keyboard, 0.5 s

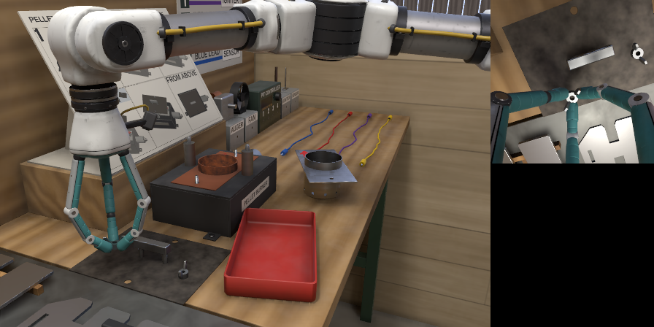R -195 332 573, 1 100 0, 29 0 -96, 9, tips 0 -11 198, 10 6 198, -8 5 198. Base. Camera 1236, 0 34 94, 100 0 0

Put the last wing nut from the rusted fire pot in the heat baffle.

> a1 f21 s2 e1 x9 thumb 0 -15 5 index 18 14 8 middle -17 8 7
